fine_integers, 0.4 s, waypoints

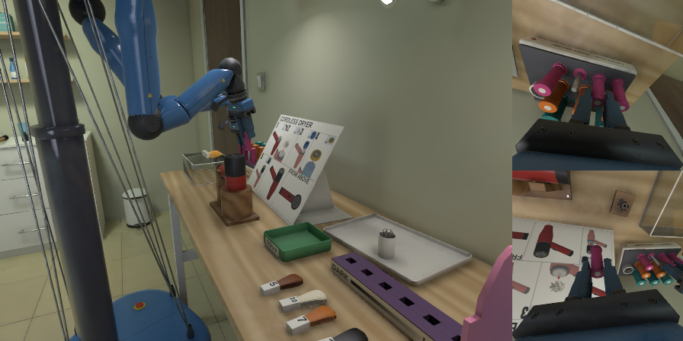R 406 -240 212, 28 -1 -96, 9 100 1, 24. L 585 -10 111, 27 -5 -96, 19 98 0, 24. Base. Camera -320 -1076 377, 65 72 -26, 73 -68 -3
40610,-24035,21188,1282,28498,-21,2403,58549,-1047,11135,2709,28484,-330,2410,0,0,0

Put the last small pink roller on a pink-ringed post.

40594,-24027,21203,1282,28497,-22,1999,58563,-1050,11027,2717,28498,-327,3910,8,12,1
